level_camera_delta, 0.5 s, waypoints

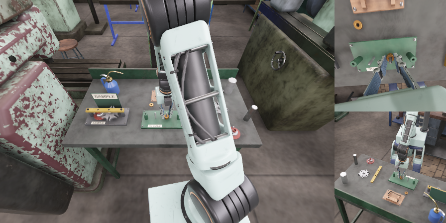R -4 628 479, 0 100 0, 98 1 17, 24. Base. Camera 678, 0 78 62, 100 0 0

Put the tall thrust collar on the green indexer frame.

R500507500500500499490 B500500500
